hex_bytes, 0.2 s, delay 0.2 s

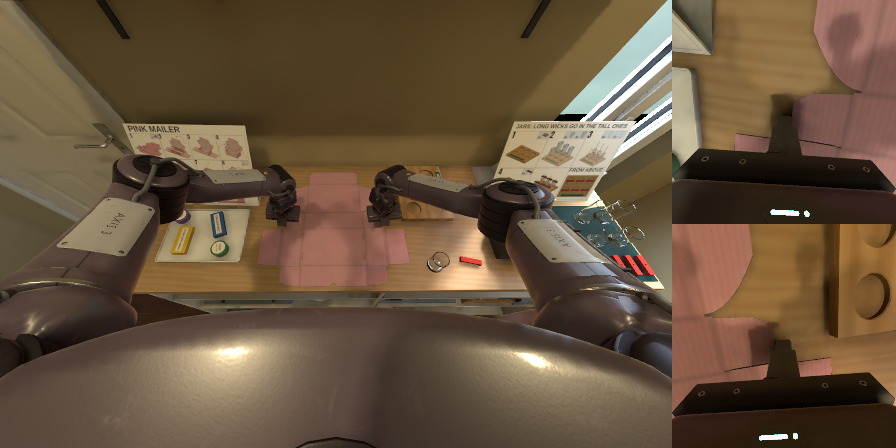R 185 746 433, 21 96 18, 98 -22 1, 0. L -202 746 432, -21 96 17, 98 21 1, 0. Base. Head 0 60. Camera 761, 0 87 49, 100 0 0

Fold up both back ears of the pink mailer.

8157FD7C7800800800FFF80C8037C6800800800FFB800800800800800
